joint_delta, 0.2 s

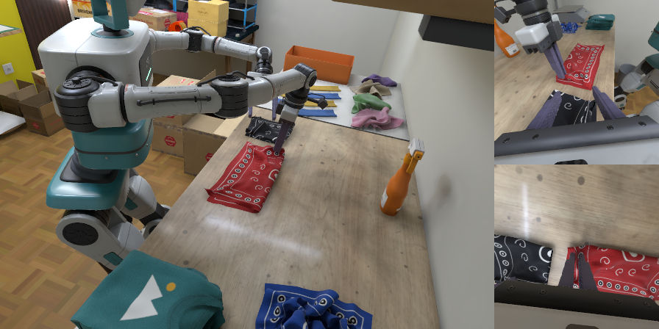R joints 93 -4 -98 40 -74 90 -114, 551 8 894, -14 6 -99, -39 -92 0, 10. L joints 77 50 -81 76 137 -73 -77, 513 145 942, -9 -82 -56, -100 7 6, 76. Torso joints 326. Base. Camera 293 -884 1466, 14 80 -58, 99 -11 9

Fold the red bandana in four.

R506485501468500509489534 L500500500499500500500500 B500500500
